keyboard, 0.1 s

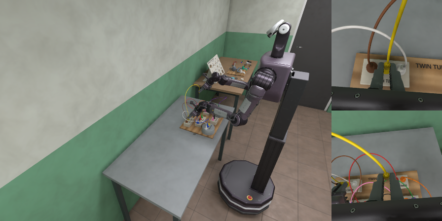R 293 816 1534, -53 79 31, 52 0 86, 11. L 176 1002 1379, -53 79 31, 51 1 86, 11. Base. Camera 1095, -2 56 83, 100 4 0

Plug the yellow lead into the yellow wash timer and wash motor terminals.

R> x11 L> f4 x11
